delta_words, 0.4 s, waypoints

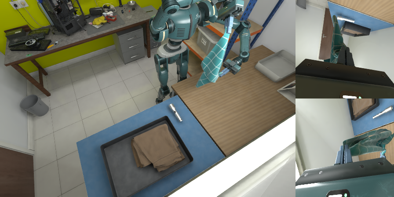R 382 413 656, -8 62 -78, -30 74 61, 2. L 496 771 688, -80 33 -50, 53 0 -85, 2. Base. Camera 1021, -4 84 54, 100 4 0

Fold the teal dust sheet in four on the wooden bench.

R left 1 up 1 tipaway 0 close 2 L up 1 tipaway 0 open 38 B500500500
